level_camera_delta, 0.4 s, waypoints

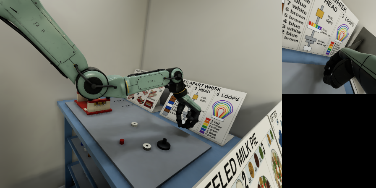R 259 294 647, -4 100 -4, 99 5 14, 17, tips 19 35 149, 31 71 151, 8 71 150, -13 51 68. Base. Camera 370, 3 25 97, 99 -13 0

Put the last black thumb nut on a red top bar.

R406488560488450516486t502517495i498491497m499494497r500501500 B500500500
